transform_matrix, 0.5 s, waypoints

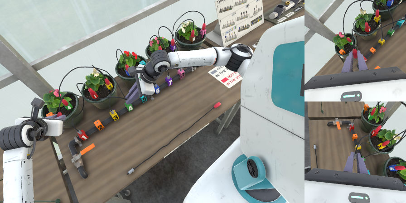R 579 29 200, 36 50 -79, 88 -46 11, 13. L 666 306 256, 63 -22 -75, -60 -75 -28, 17. Base. Camera 133 165 813, 49 -28 -83, -63 -77 -12
right matrix: 0.306 0.882 0.358 0.579 0.735 -0.458 0.501 0.029 0.606 0.110 -0.788 0.200; gripper: 0.013
left matrix: 0.494 -0.604 0.626 0.666 -0.629 -0.745 -0.223 0.306 0.601 -0.283 -0.747 0.256; gripper: 0.017
base: 0.000 0.000 0.000

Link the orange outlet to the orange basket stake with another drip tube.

right matrix: 0.265 0.812 0.520 0.645 0.454 -0.580 0.676 0.165 0.851 0.057 -0.522 0.171; gripper: 0.000
left matrix: 0.437 -0.328 0.838 0.774 -0.284 -0.934 -0.218 0.351 0.854 -0.143 -0.501 0.268; gripper: 0.000
